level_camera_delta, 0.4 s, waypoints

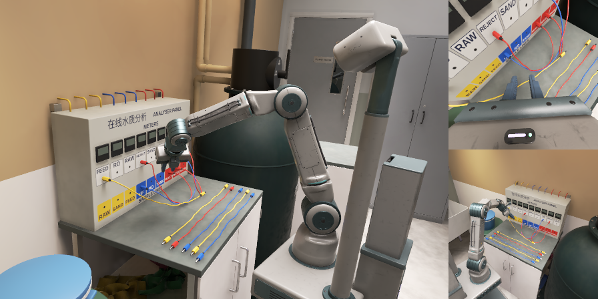R -182 399 1080, -25 77 59, 92 -1 39, 25. Base. Camera 605, 2 28 96, 100 -7 0

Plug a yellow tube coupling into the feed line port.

R592532600500554499500 B500500500
